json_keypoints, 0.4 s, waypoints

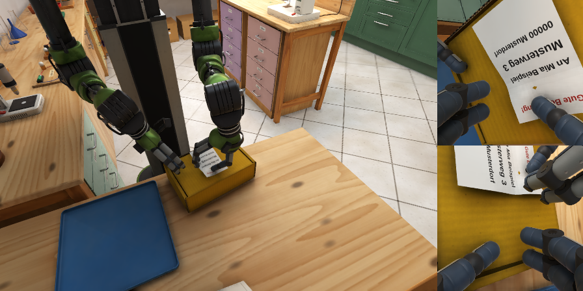R 440 -21 878, 50 46 -73, 80 7 59, 19, tips 0 -18 145, 12 18 146, -12 18 147. L 476 61 886, -21 -48 -85, 35 78 -52, 37, tips 0 28 146, 12 -26 146, -12 -26 146. Base. Camera 932 -65 1407, -68 25 -69, 39 92 -5
{"right": {"points": [379.6, -77.2, 965.6, 424.0, -22.8, 866.3, 455.1, -20.0, 889.3], "thumb": [0.0, -18.0, 144.9], "index": [11.5, 17.6, 146.1], "middle": [-11.5, 18.0, 147.0]}, "left": {"points": [501.0, 118.8, 987.7, 486.4, 83.1, 870.6, 466.4, 38.8, 900.5], "thumb": [0.0, 28.1, 145.9], "index": [11.5, -26.3, 146.3], "middle": [-11.5, -25.8, 146.2]}, "base": [0.0, 0.0, 0.000]}

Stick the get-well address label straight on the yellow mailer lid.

{"right": {"points": [381.1, -77.1, 960.6, 424.4, -23.3, 860.3, 457.2, -20.4, 884.4], "thumb": [0.0, -20.3, 146.0], "index": [11.5, 17.7, 146.1], "middle": [-11.5, 18.1, 146.9]}, "left": {"points": [487.3, 117.8, 981.2, 475.8, 92.0, 857.4, 447.8, 27.4, 901.3], "thumb": [0.0, 54.7, 146.6], "index": [11.5, -26.4, 146.2], "middle": [-11.5, -25.9, 146.2]}, "base": [0.0, -0.1, 0.000]}
